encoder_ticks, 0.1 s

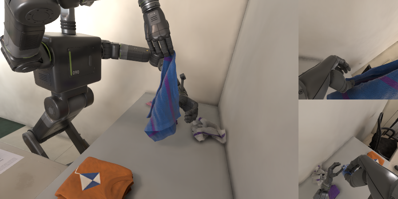R joints 127 19 -90 81 -81 91 -46, 517 -4 1242, 17 62 -77, 50 -73 -48, 0, tips 16 44 122, 21 57 125, 4 55 124, -12 52 122, -28 53 109. L joints 90 35 -116 77 53 30 123, 596 28 1009, -13 -99 -8, -99 14 -1, 29, tips 16 -25 125, 21 -69 125, 4 -69 126, -13 -69 122, -27 -71 109. Torso joints 289. Base. Camera 715 -563 1304, -38 83 -40, 89 45 9
3492,2265,1021,2967,1129,3081,1530,0,16,44,122,21,57,125,4,55,124,-12,52,122,-28,53,109,3073,2448,728,2923,2648,2390,3450,29,16,-25,125,21,-69,125,4,-69,126,-13,-69,122,-27,-71,109,289,0,0,2048

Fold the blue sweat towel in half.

3492,2265,1021,2967,1129,3081,1530,0,18,60,115,20,45,120,4,52,123,-12,52,122,-27,54,109,3071,2447,731,2924,2649,2387,3448,29,15,-25,125,21,-69,125,4,-68,126,-13,-69,122,-27,-72,109,289,0,0,2048
